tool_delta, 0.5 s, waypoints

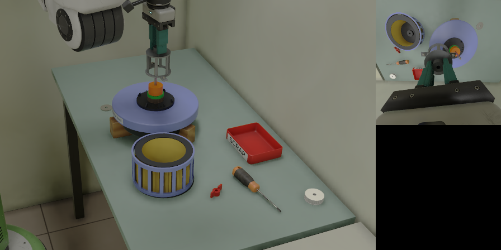R -61 668 1445, 0 100 0, -56 0 83, 26. Base. Camera 998, 2 54 84, 100 -3 0

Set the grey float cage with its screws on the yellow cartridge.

R552399594500500500490 B500500500
